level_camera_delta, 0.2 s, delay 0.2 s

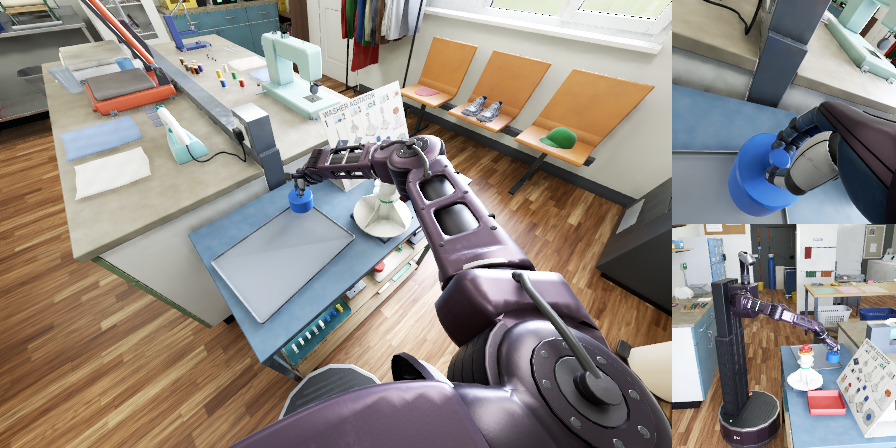R -121 516 546, -25 97 -7, -27 0 96, 17, tips 13 24 104, 20 53 106, 5 54 105, -8 34 51, -18 34 46. Base. Head -22 51. Camera 1422, 0 78 62, 100 0 0

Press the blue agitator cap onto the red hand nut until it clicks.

R578404492500515500485t502522492i498488496m500490496r500500498l500500498 B500500500
